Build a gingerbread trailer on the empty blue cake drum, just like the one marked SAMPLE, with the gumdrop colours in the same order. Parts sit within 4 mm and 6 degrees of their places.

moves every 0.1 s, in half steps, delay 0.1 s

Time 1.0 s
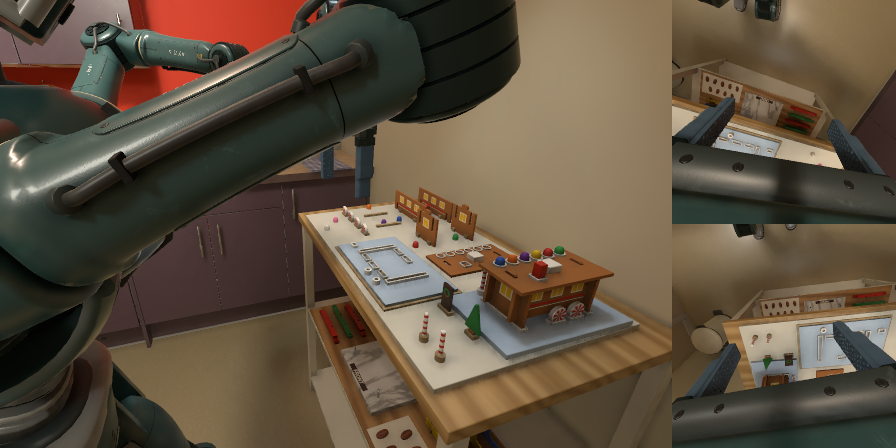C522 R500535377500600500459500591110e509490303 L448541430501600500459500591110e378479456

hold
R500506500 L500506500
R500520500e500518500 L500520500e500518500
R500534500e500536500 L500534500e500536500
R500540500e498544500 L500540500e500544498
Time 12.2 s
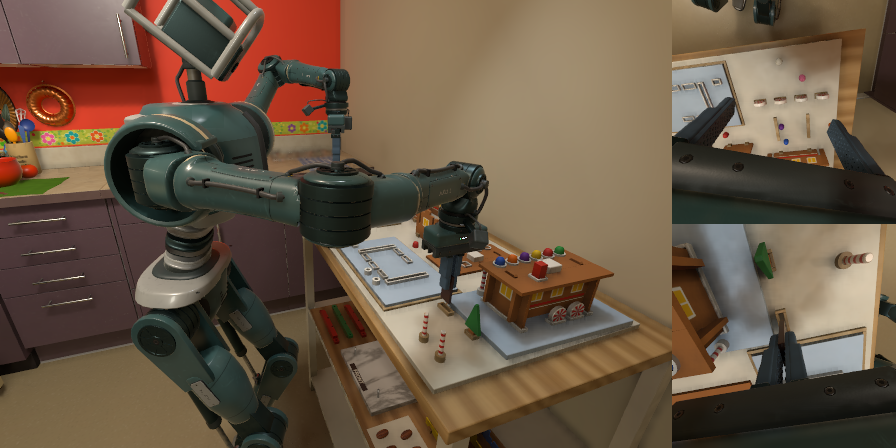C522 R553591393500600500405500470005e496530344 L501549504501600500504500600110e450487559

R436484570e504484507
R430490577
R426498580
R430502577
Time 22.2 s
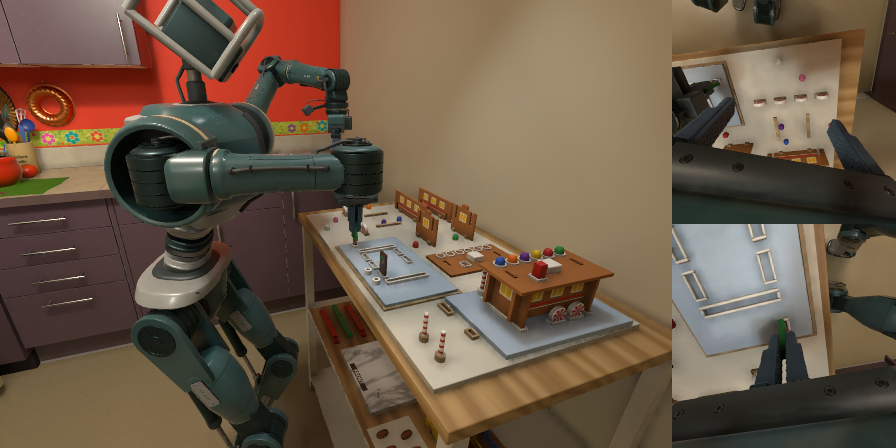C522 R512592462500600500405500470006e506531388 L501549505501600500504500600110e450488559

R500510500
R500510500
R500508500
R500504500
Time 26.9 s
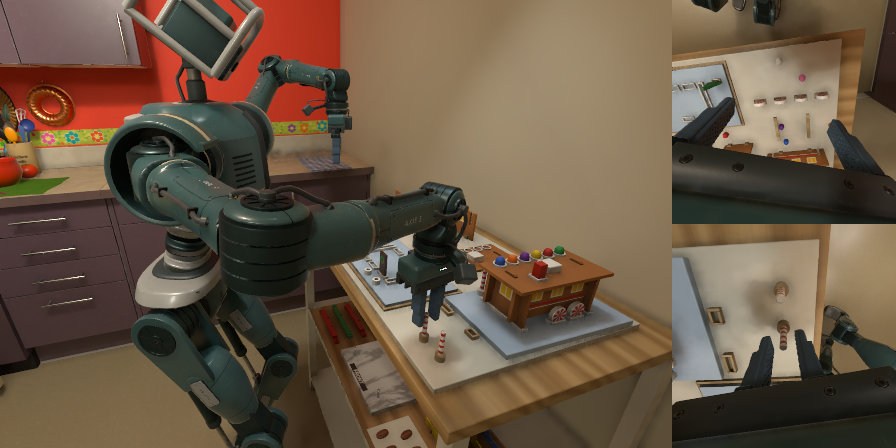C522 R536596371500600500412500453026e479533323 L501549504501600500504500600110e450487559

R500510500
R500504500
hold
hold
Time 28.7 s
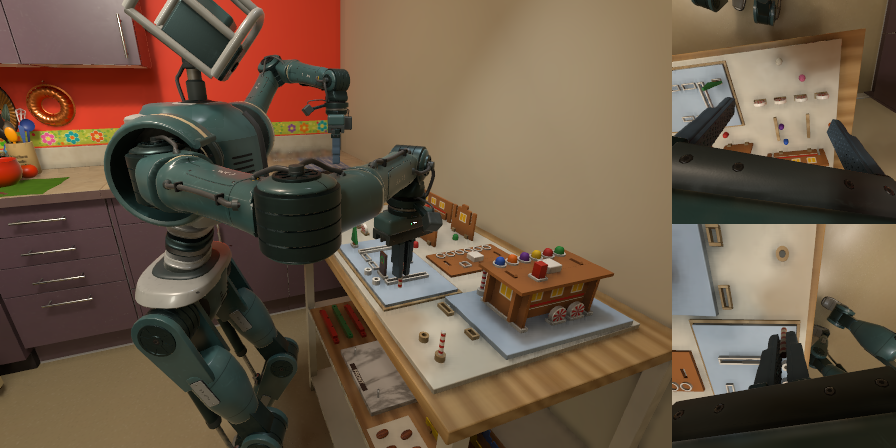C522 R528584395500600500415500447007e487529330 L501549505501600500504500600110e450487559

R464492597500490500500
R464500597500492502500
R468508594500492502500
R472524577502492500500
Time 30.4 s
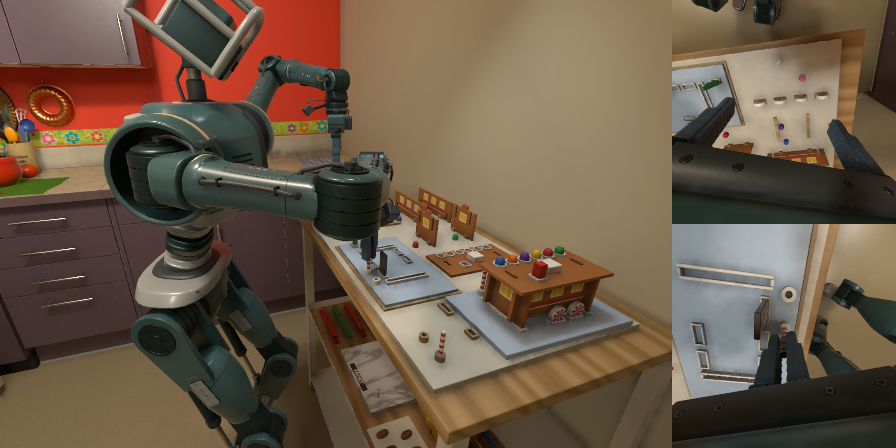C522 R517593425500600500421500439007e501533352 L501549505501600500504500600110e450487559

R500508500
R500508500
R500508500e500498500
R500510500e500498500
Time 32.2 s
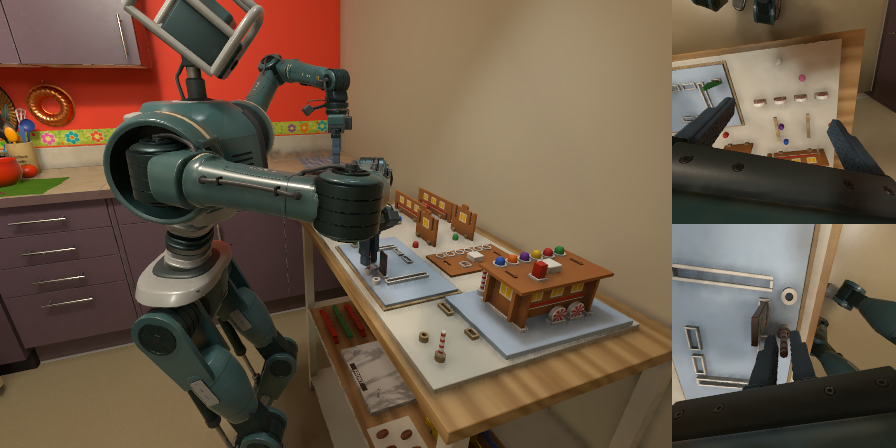C522 R517596425500600500421500439015e501533352 L501549505501600500504500600110e450487559

R500472498
R501452496
R505440485
R515444460
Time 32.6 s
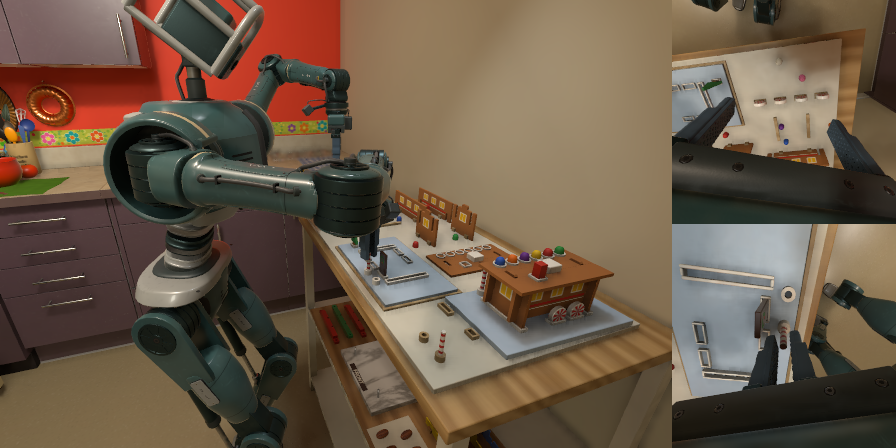C522 R517590425500600500421500439015e500531352 L501549505501600500504500600110e450487559

R522458435500500500510
R528476417
R533490408
R534500404e460498443
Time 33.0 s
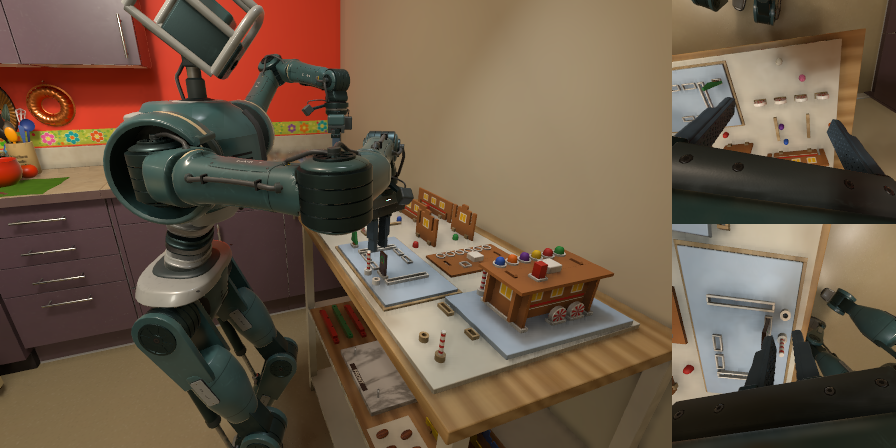C522 R521581413500600500421500439025e496527342 L501549504501600500504500600110e450487559

R533504402e459496447
R533504402
R534504404
R534504404
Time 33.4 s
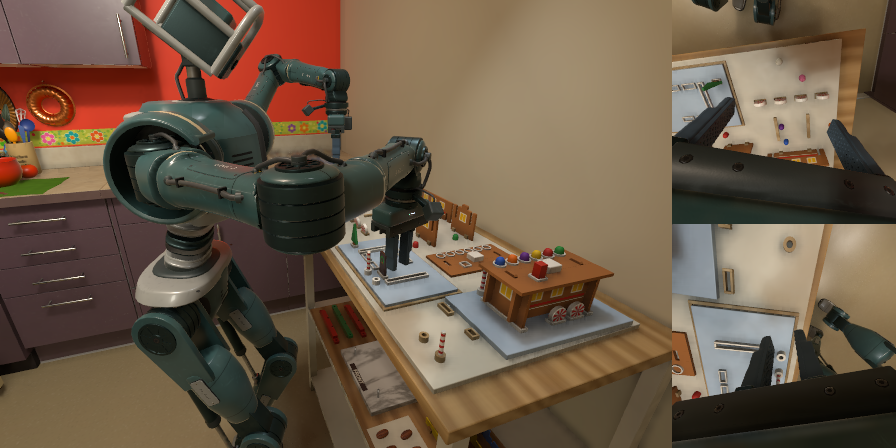C522 R528581393500600500421500439025e487527330 L501550505501600500504500600110e450487559

R534508404
R534510404
R533512408
R529518419e479500486
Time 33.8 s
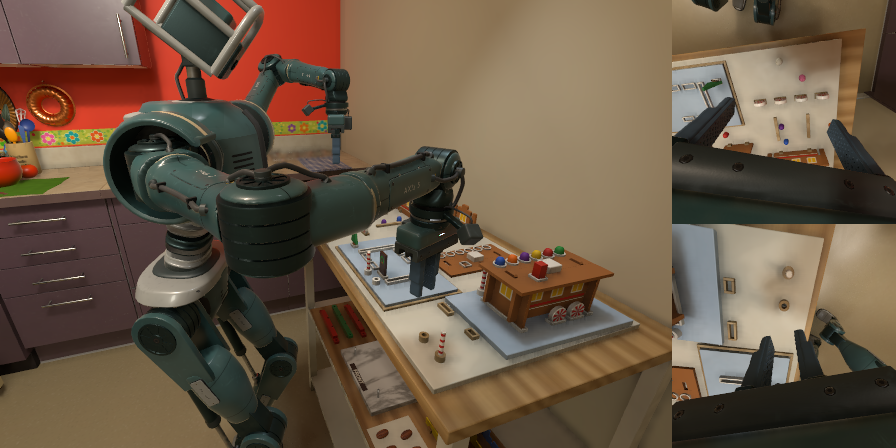C522 R536583372500600500421500439025e479528323 L501549504501600500504500600110e450487559

R522524436
R511526465
R504524489
R500514500
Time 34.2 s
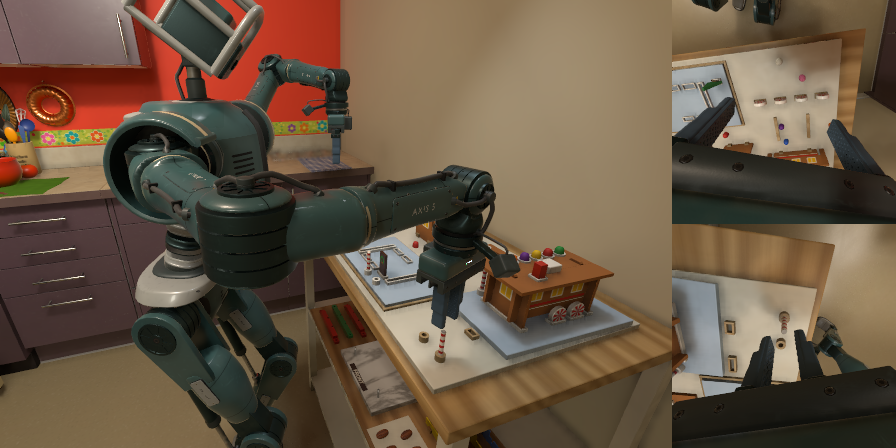C522 R540587359500600500421500439025e476529320 L501549504501600500504500600110e450487559

hold
hold
hold
R500514500
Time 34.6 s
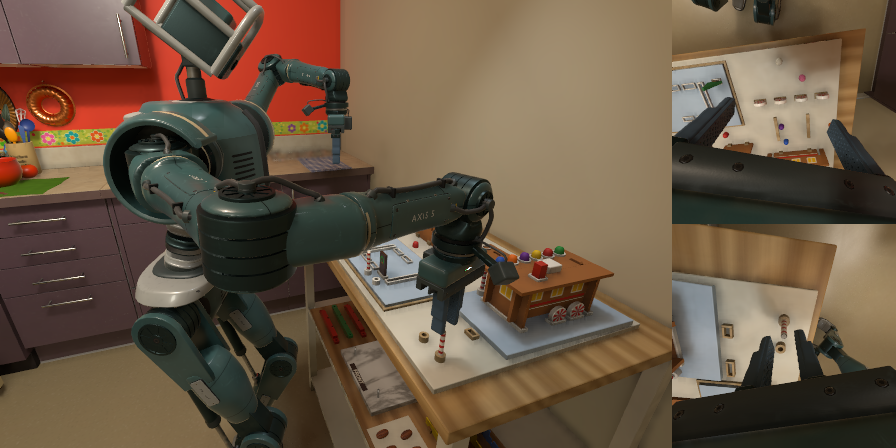C522 R540589359500600500421500439025e476530320 L501549505501600500504500600110e450486559

R500528500
R500536500
R500536500
R500530500
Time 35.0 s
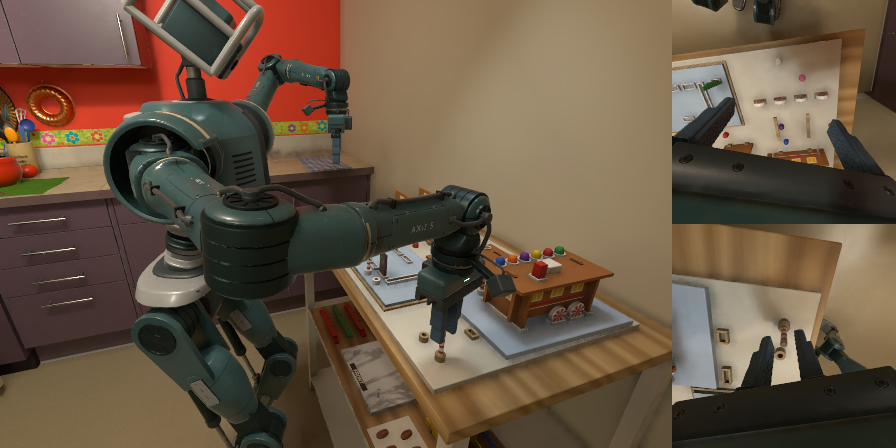C522 R540595359500600500421500439025e476532320 L501549504501600500504500600110e450486559

R500524500500500500481
R500514500
R500506500
R500502500
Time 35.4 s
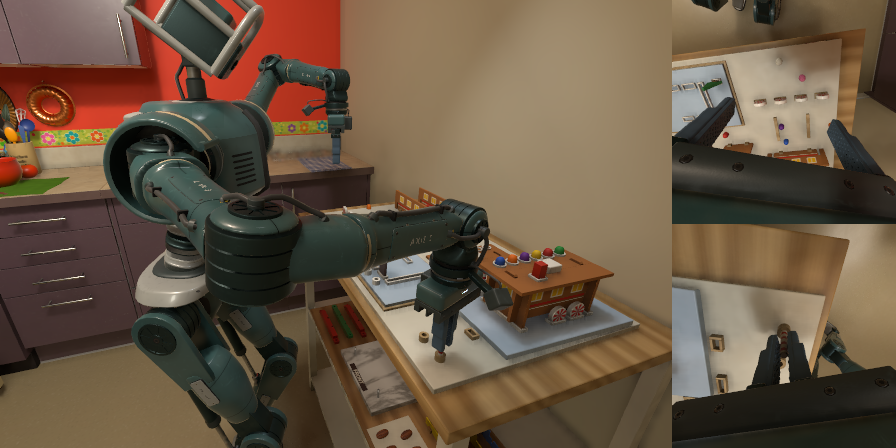C522 R540599359500600500421500439008e476534321 L501549504501600500504500600110e450486559

hold
hold
R500502500500500500497
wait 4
R500490500
R500476500
R500458502
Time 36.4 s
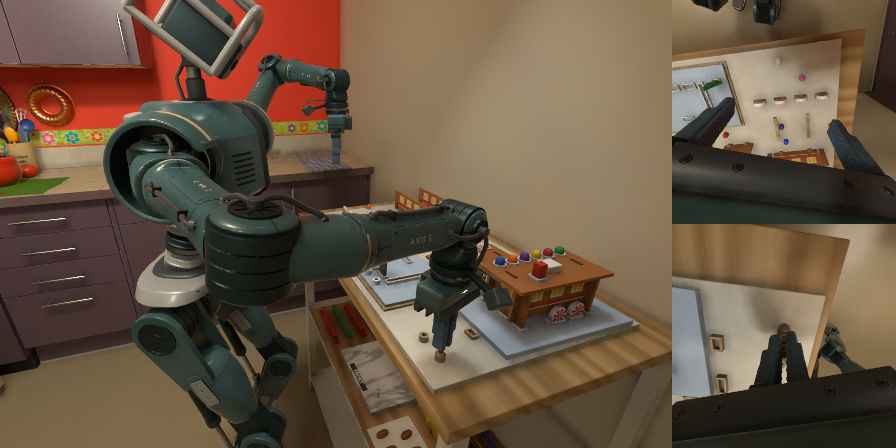C522 R540599359500600500421500439007e476534321 L501549505501600500504500600110e450487559

R498448509
R488454531
R479468557e514484509
R473482581e522486516
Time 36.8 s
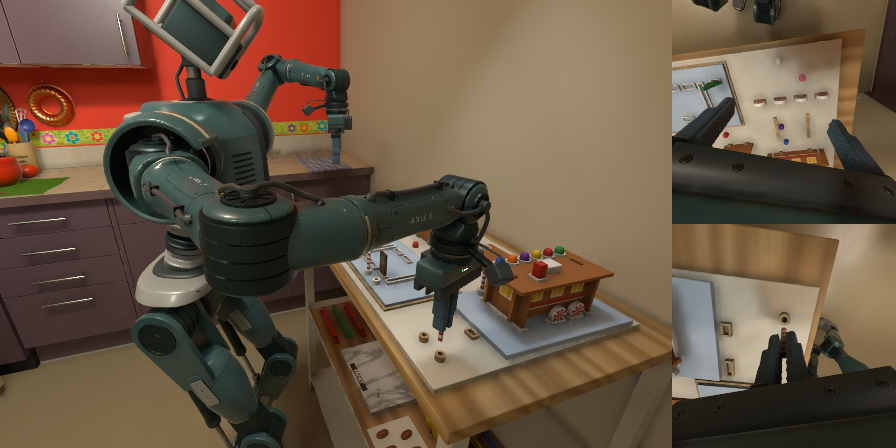C522 R539589362500600500421500439007e476531321 L501549504501600500504500600110e450486559

R469490592
R466496596
R464498597
R466498596
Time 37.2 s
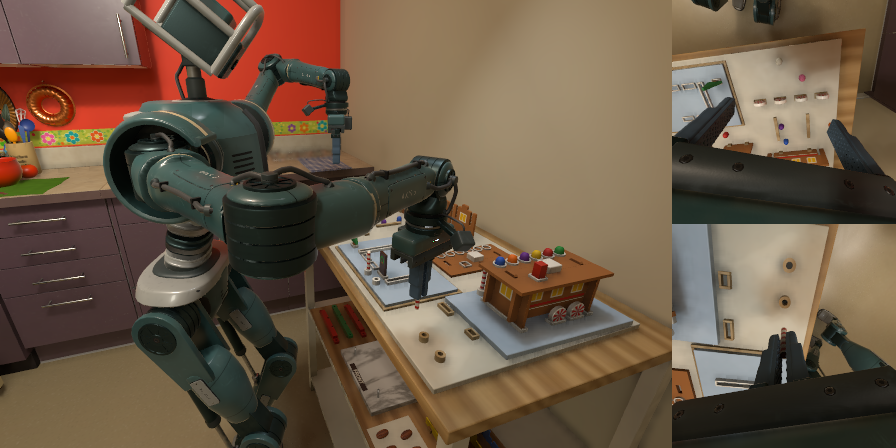C522 R533587380500600499421500439007e482529325 L501549505501600500504500600110e450486559

R466498596e541498543
R466500596e540494549
R466504594
R470512584
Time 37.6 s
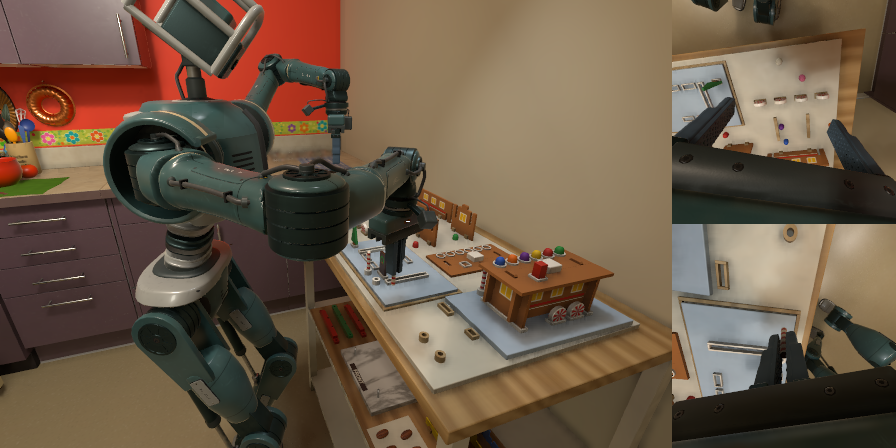C522 R526586400500600499421500439007e490529334 L501549504501600500504500600110e450486559

R476518566
R487522537
R495524515
R498516502
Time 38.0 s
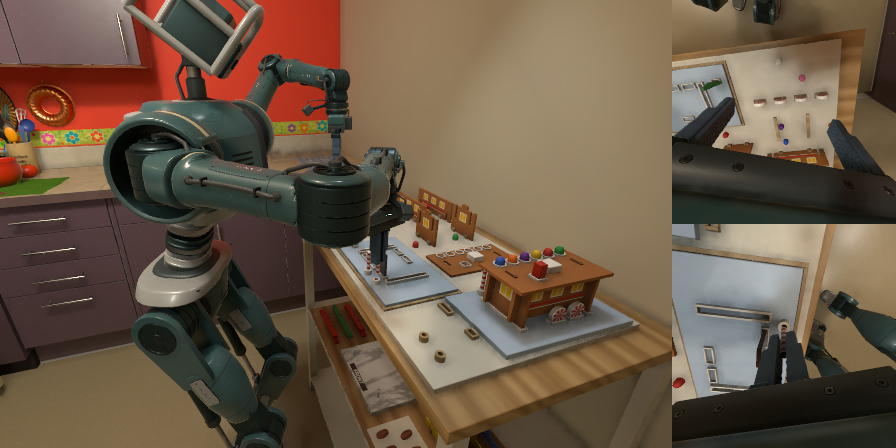C522 R521589414500600500421500439007e496531343 L501549505501600500504500600110e450486559

hold
R500500500
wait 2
R500502500
R500504500
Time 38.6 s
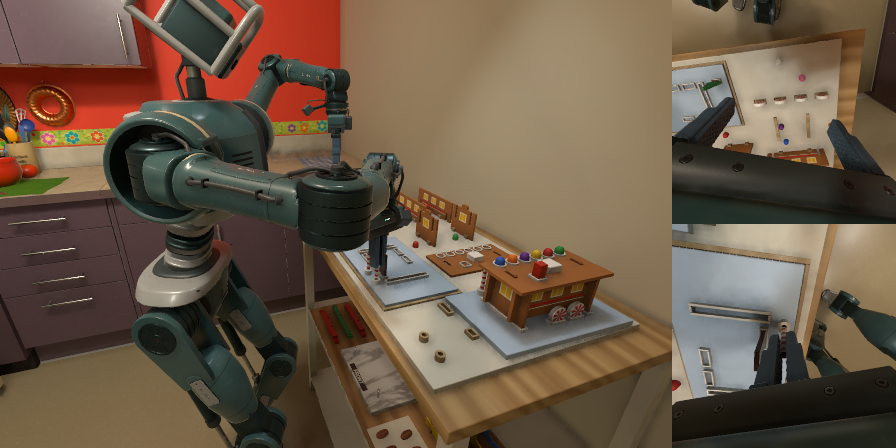C522 R520592414500600500421500439007e496532343 L501549504501600500504500600110e450486559

R500508500
R500508500
R500508500
R500508500
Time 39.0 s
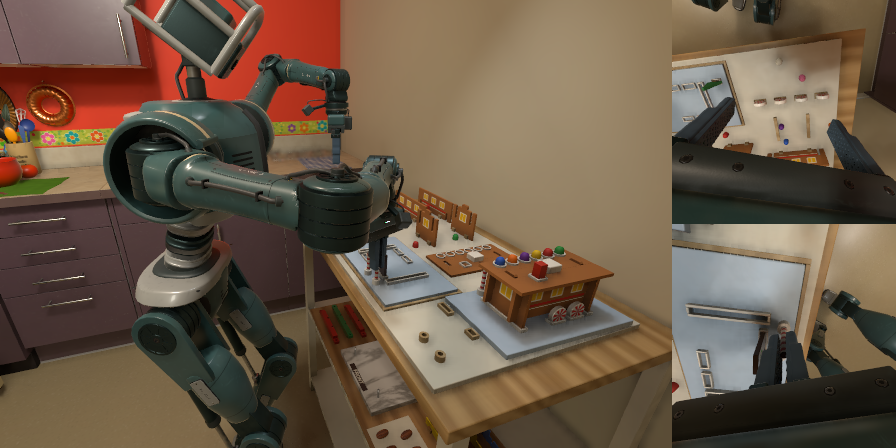C522 R520593414500600500421500439007e496533343 L501549504501600500504500600110e450486559

R500510500
R500510500
R500510500
R500508500
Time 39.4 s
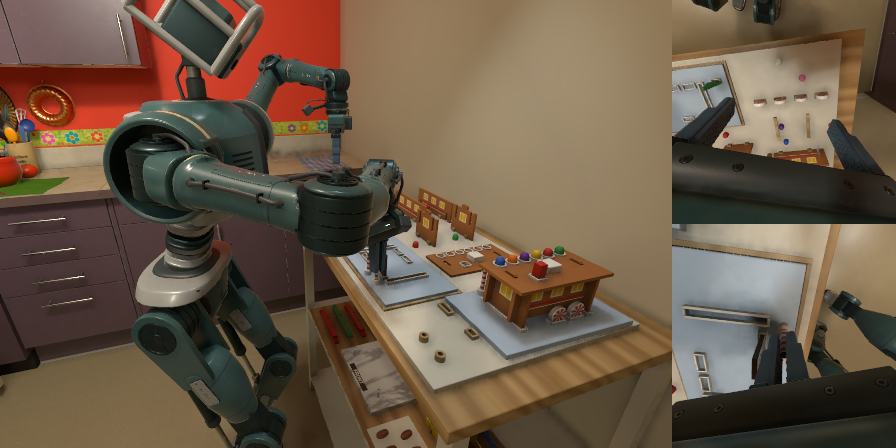C522 R520595414500600500421500439007e496534343 L501549505501600500504500600110e450486559

hold
hold
hold
R500500500500500500509
hold
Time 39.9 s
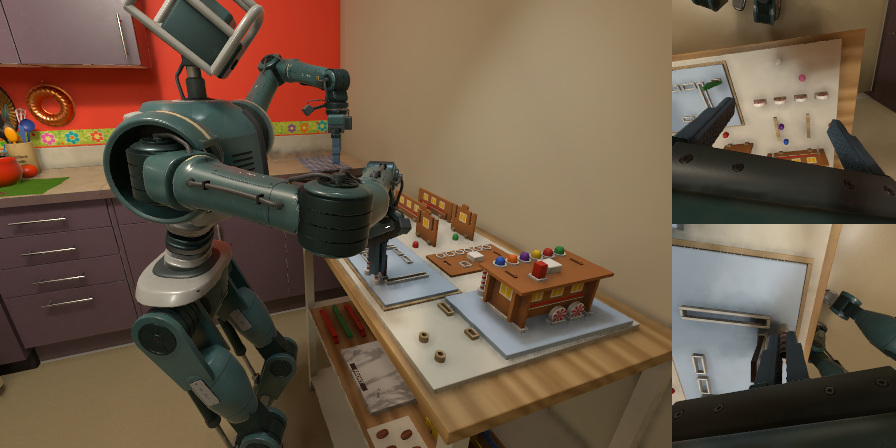C522 R520596414500600500421500439007e496534343 L501549505501600500504500600110e450486559

hold
hold
R500494500
R500482500
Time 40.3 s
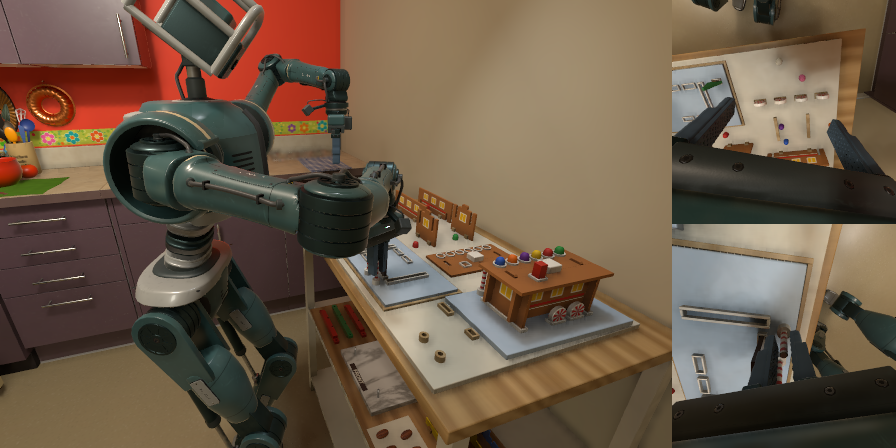C522 R520596414500600500421500439016e496534343 L501549505501600500504500600110e450486559

R500462498
R500442498
R493434485e493462487 Le498500500
R480438463
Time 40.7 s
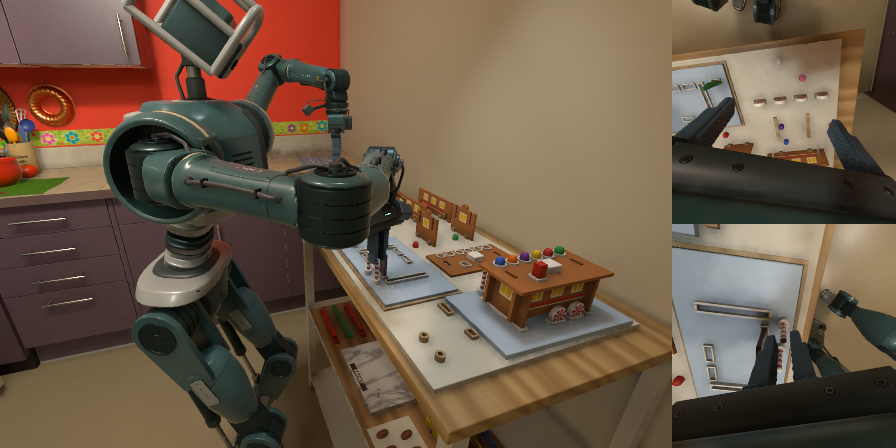C522 R520587414500600500421500439016e496531343 L501549505501600500504500600110e450486559

R470446441500500502524
R460452424
R457456417
R454458413
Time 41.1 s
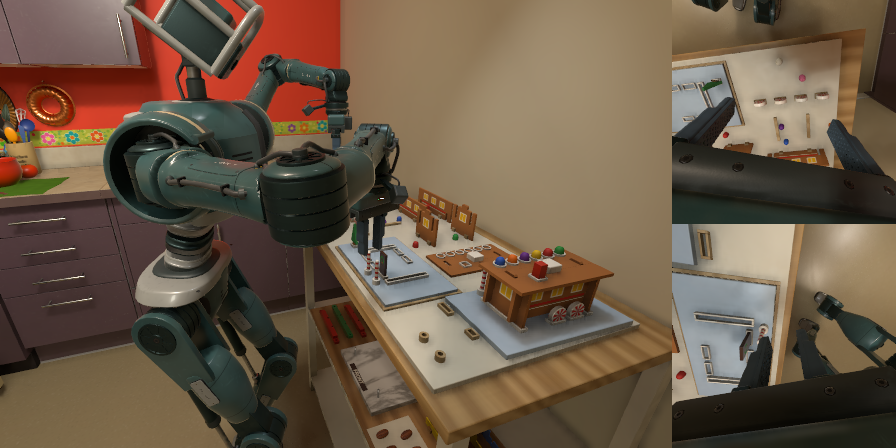C522 R514575401500600500421500439035e489525332 L501549504501600500504500600110e450486559

R454458413498500500500
R454460413e416486437
R454460413
R454460413
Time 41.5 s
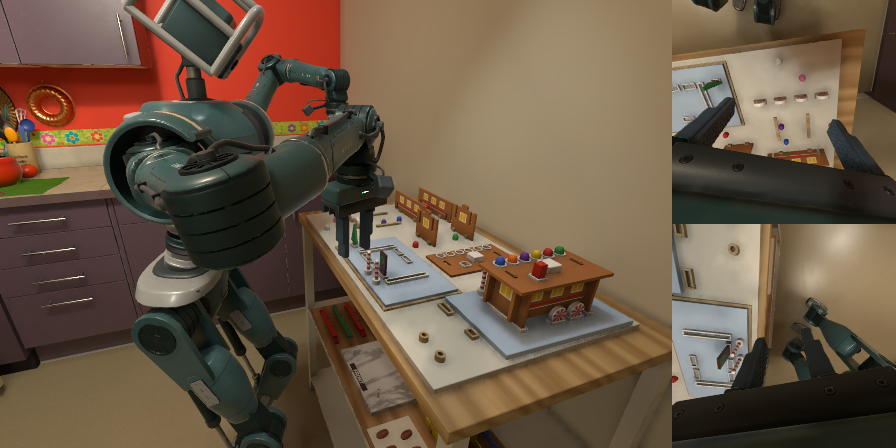C522 R504567383500600500421500439040e472522318 L501549505501600500504500600110e450486559

R455460417
R458464421
R467470435
R477480456
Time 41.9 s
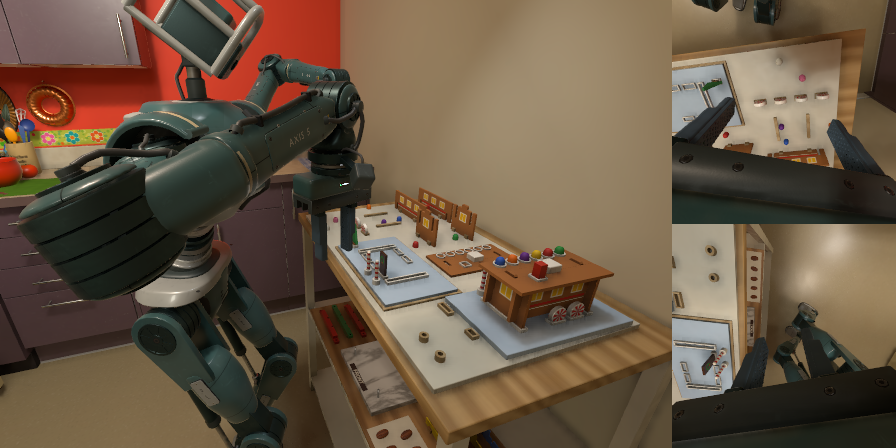C522 R495559366500600500421500439040e453523309 L501549504501600500504500600110e450486559

R489490476
R496496491
hold
hold
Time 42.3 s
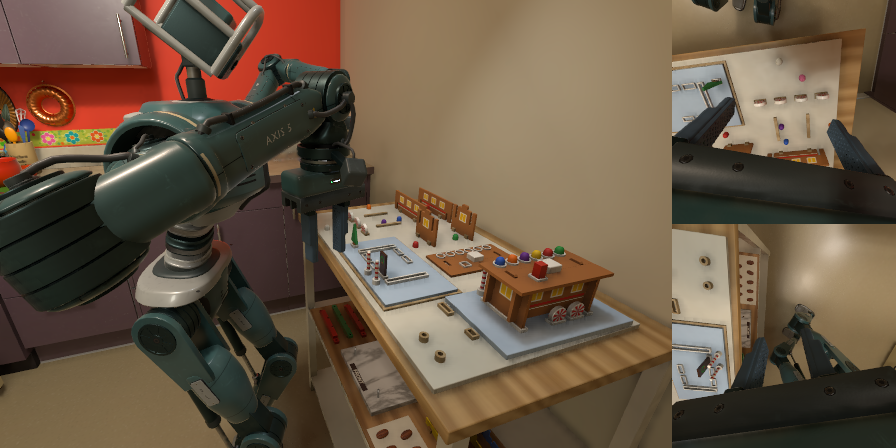C522 R493557361500600500421500439040e446523307 L501549505501600500504500600110e450486559

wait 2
L501500504500496500500
L502500512498490498500
L506500519497482496500
L505502526495474497500
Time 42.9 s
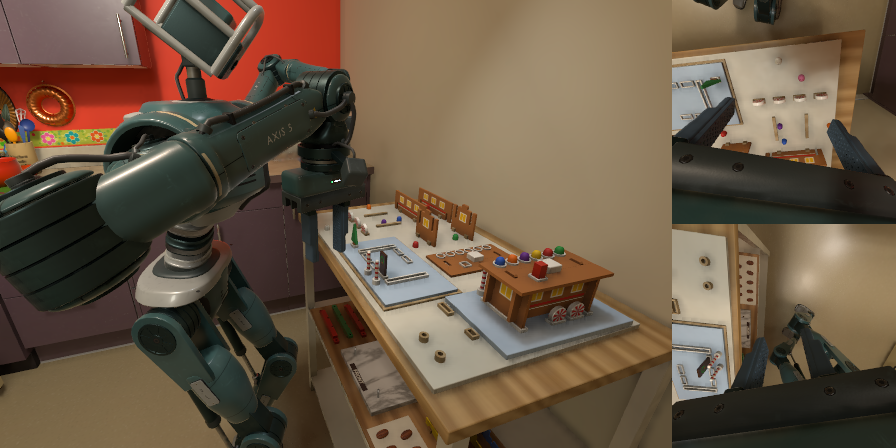C522 R493557361500600500421499439040e447523307 L501549506501600500501500600110e449487560

L506504529495466497500e477518517
L507508535493460497500e473522518
L508510539491456498500e472532522
L506514542490452500500e472542524
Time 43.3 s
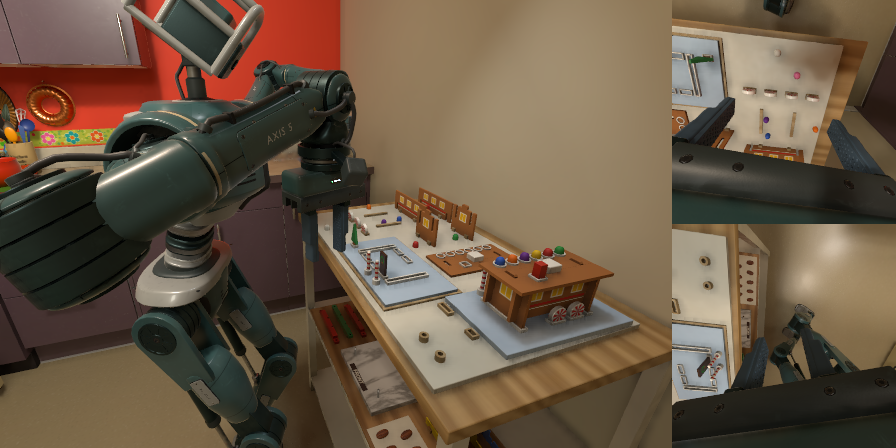C522 R493557361500600500421499439040e447523307 L502550512504600496478505597110e444492564

L506520540488448500500e473550526
L505528538486444503500
L506532531485444505500
L507538523485444507500e490566520
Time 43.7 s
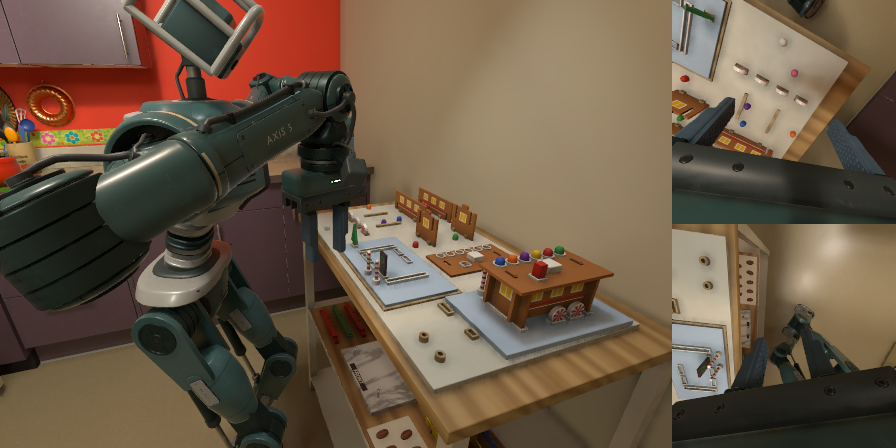C522 R493557361500600500421499439040e447523307 L504554520507599489444513582110e439502569

L509544515484444509500e498576519
L513550502484446511500e509576515
L515552491484450513500e516576511
L516552478487452515500e528574507
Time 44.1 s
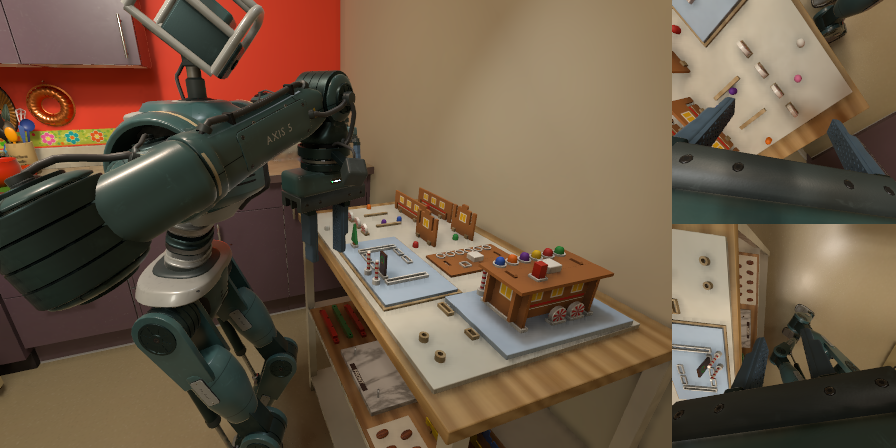C522 R493557361500600500421499439040e447523307 L506563523507597479416517551110e438517573

L520550467489456516500e539572502
L520550459491460518500e550566494
L523546451495464517500e559552488
L524540446499468516500e564542483
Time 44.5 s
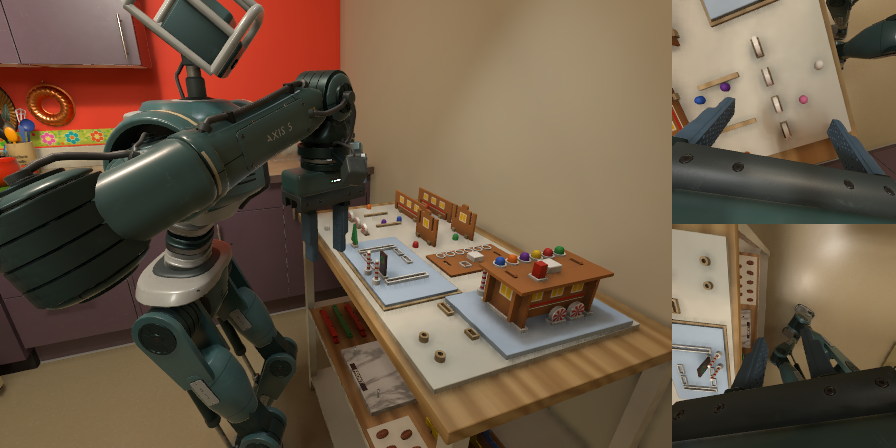C522 R493557361500600500421499439040e447523307 L510574517503596472402509520110e446532573

L524534444503472516500e566532481
L521530443507474515500e569524476
L520524447512476510500e566514475
L519522451514478507500e564502473
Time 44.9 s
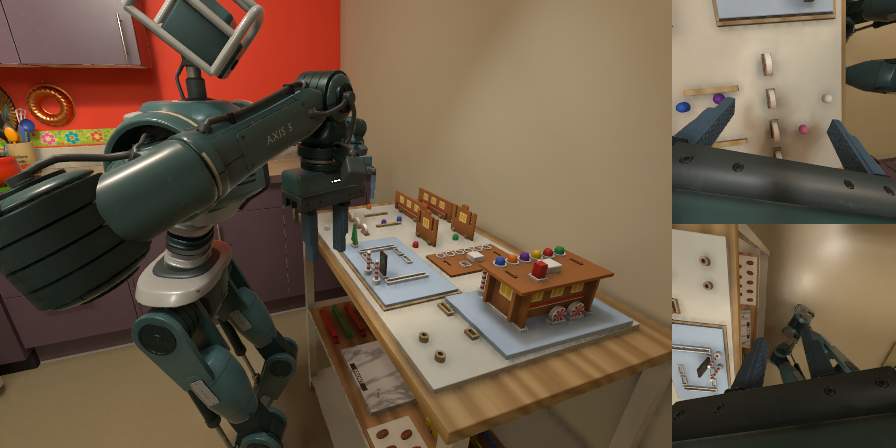C522 R493557361500600499421499439040e447523307 L515582506498596473400497498110e460540569

L518518458515480505500e563494469
L517512464517482503500e557488470
L517508470518484500500e550484474
L516508476516486499500e542484475
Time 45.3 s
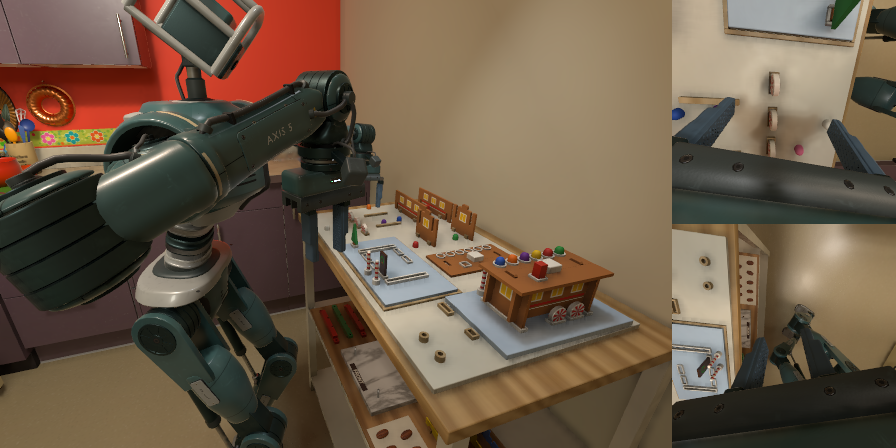C522 R493557361500600499421499439040e447523307 L519586496497599484402494483110e473539563

L513506483516488497500e536484477
L512504487513490495500e529484480
L510502490511490496500e525480483
L507500495507492496500
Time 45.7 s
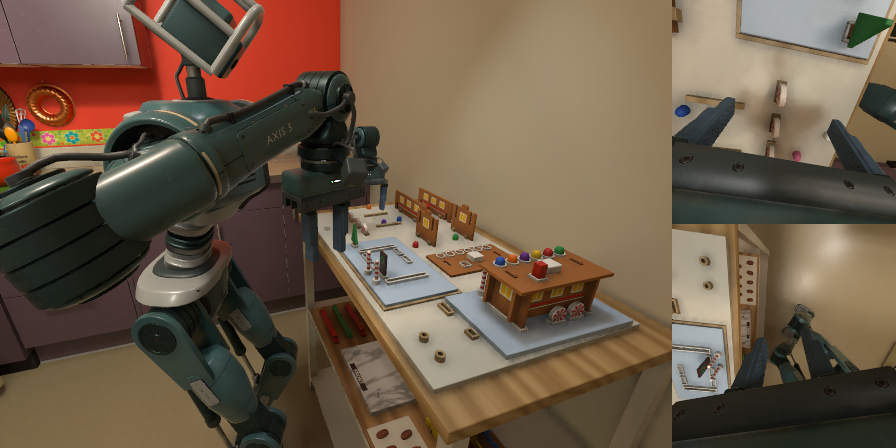C522 R493557361500600499421499439040e447523307 L522587492499600495404498473110e481536558

L504500497506496499500
hold
L502500500
hold
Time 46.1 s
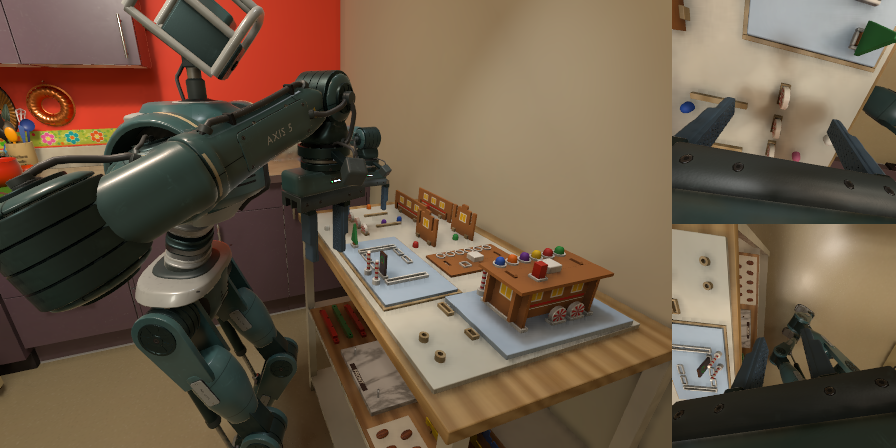C522 R493557361500600499421499439040e447524307 L523587492501600500405501469110e484534556

hold
hold
L500506500
L500514500
L500526500
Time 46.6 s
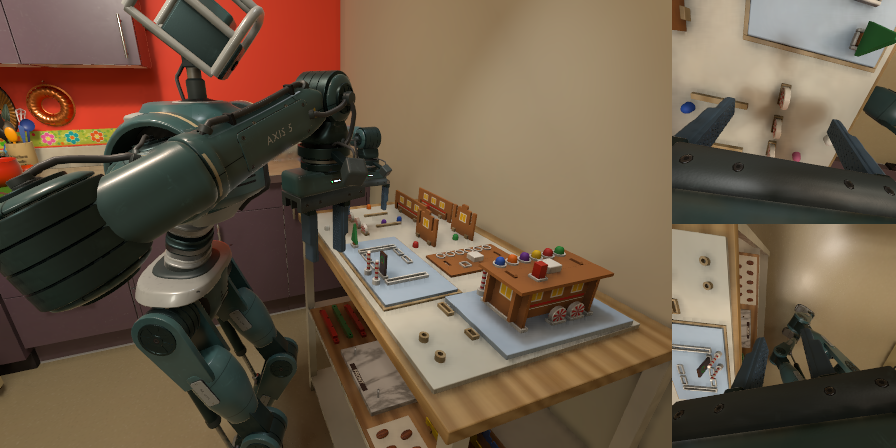C522 R493557361500600499421499439040e447524307 L523587492501600500405501470110e484534556

L500534498502500498460
L500530500502500498460
L500520500500500500460
L500510500500500500460
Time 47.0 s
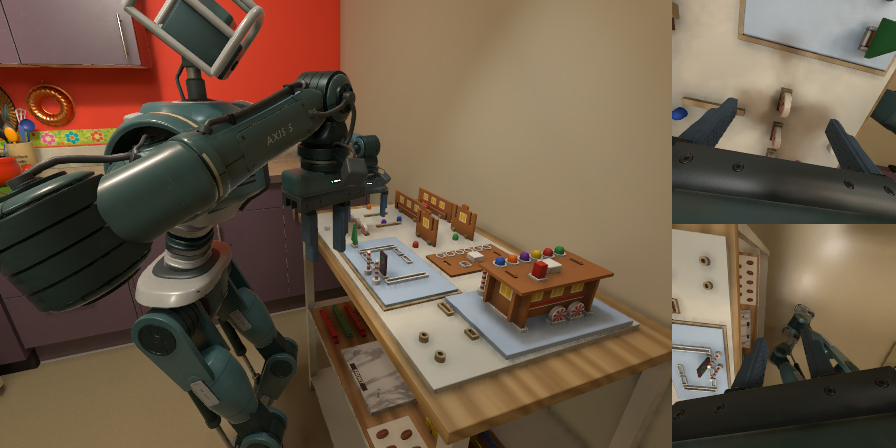C522 R493557361500600499421499439040e447524307 L523593491502600500405502470100e484536556

L500504500500500500460
L500500500500500500460
L500500500500500500460
L500498500500500500466
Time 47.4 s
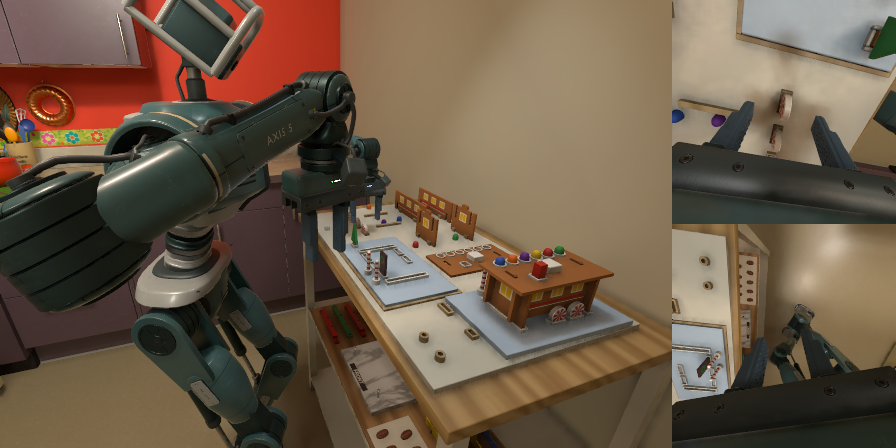C522 R493557361500600499421499439040e447524307 L523595492501600500405501470064e484537556

hold
hold
hold
hold
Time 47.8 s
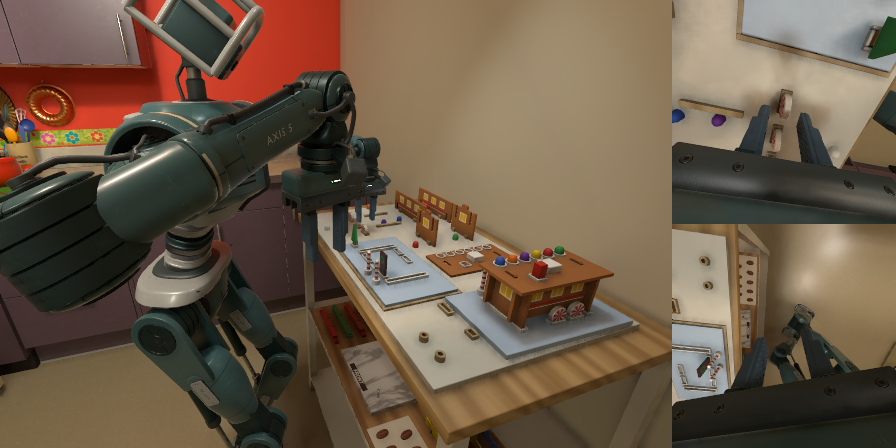C522 R493557361500600499421499439040e447524307 L523594492501600500405501470030e484537556

L498516500
L498532500
L500538502
L500534500498500500477
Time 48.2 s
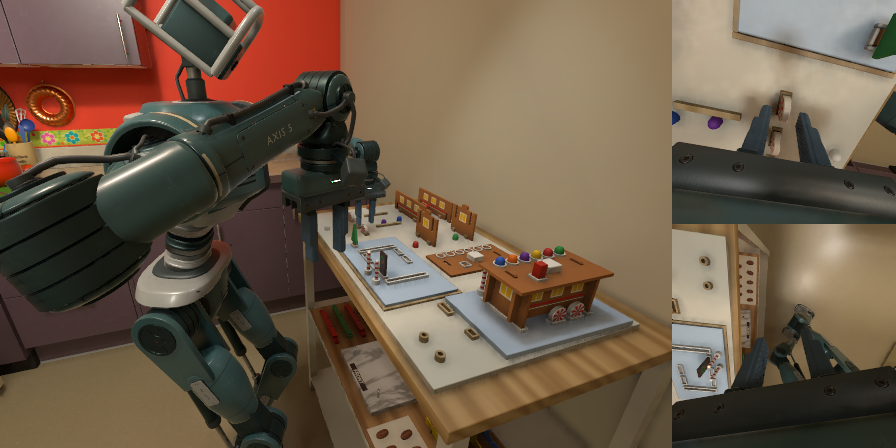C522 R493557361500600499421499439040e447524307 L523598492501600501405501469030e484538556

L500522500
L500512500
hold
hold
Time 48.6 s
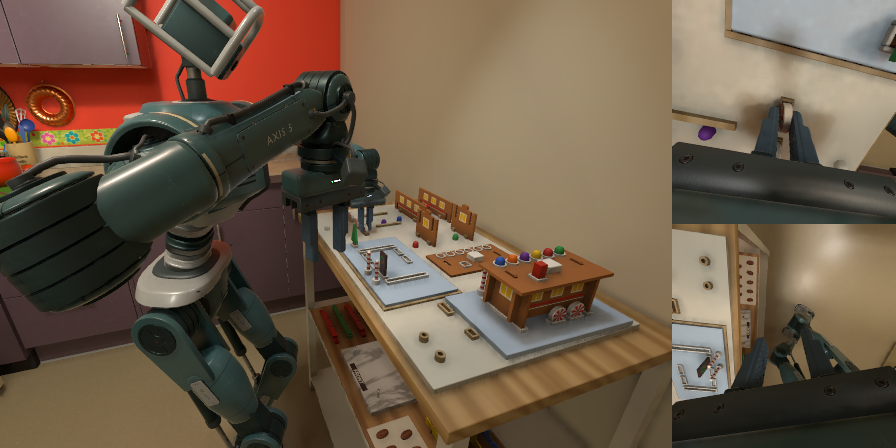C522 R493557361500600499421499439040e447524307 L523603492501600500405501469009e483540556

hold
L500500500500500500497
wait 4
L500490500
L501478496
L510470478e521482484
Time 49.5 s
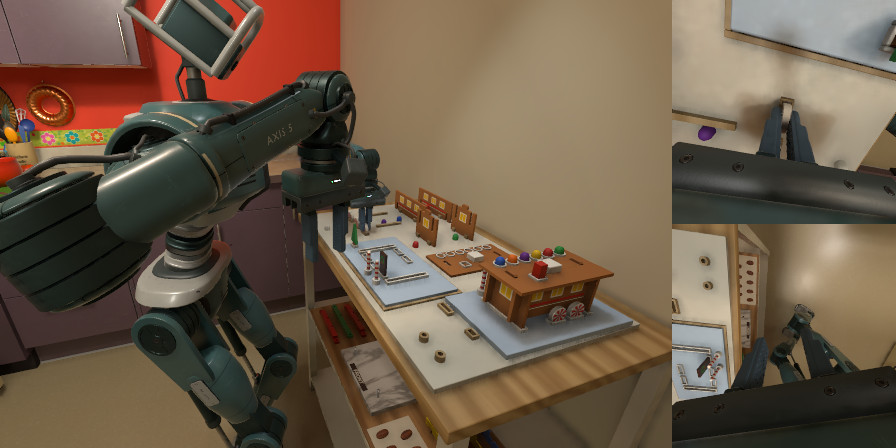C522 R493557361500600499421499439040e447524307 L523602492501600500405501469008e483540556

L519470453e540484466
L529474431e556492444
L536478415e562502431
L539484409
